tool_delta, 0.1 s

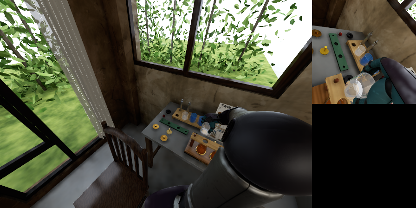R 316 515 421, 0 100 0, -11 0 99, 49, tips 15 14 125, 24 78 125, 6 78 125, -10 43 56, -22 41 51. Base. Camera 1529, 0 62 79, 100 0 0

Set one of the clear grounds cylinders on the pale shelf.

R493468517500500500485t501518498i499492499m500490498r500500500l501499501 B500500500
